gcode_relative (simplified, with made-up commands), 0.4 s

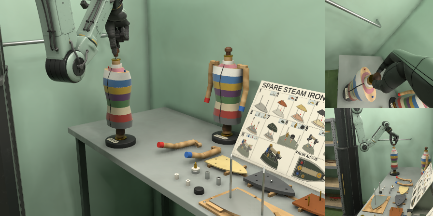R 322 336 385, 0 0 -100, 40 92 0, 14, tips 19 32 148, 21 76 150, 8 54 76, -14 51 67. Base. Camera 43 -1259 598, 27 93 -27, 96 -28 -2

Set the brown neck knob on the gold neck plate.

G91 G1 X0.0 Y0.1 Z-6.8 A0.0 B0.0 C0.0 S0.0
